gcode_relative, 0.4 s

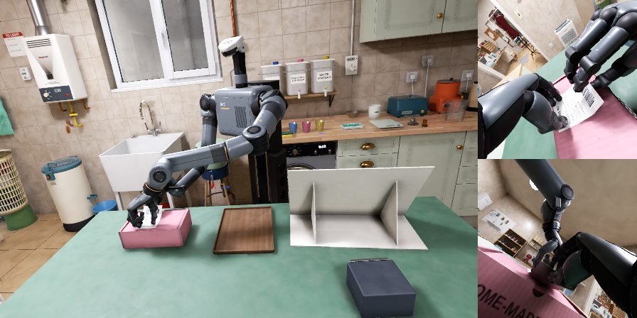R 654 15 119, 71 55 -44, 34 29 90, 20, tips 18 28 124, 25 64 125, 6 65 125, -13 40 67. L 717 63 92, 0 2 -100, -69 73 2, 32, tips 17 -22 123, 26 -72 125, 6 -70 124, -13 -40 67. Base. Camera 1075 919 614, -67 -65 -35, -66 74 -10

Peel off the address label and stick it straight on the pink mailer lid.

T1 G91 G1 X-6.0 Y-4.8 Z4.2 A0.0 B0.0 C0.0 S19.8
T1 M100 (thumb) 0.2 1.0 0.0
T1 M100 (index) -0.1 1.1 -0.1
T2 G91 G1 X0.0 Y0.0 Z0.0 A0.0 B0.0 C0.0 S34.9
T2 M100 (middle) 0.0 -1.3 0.3
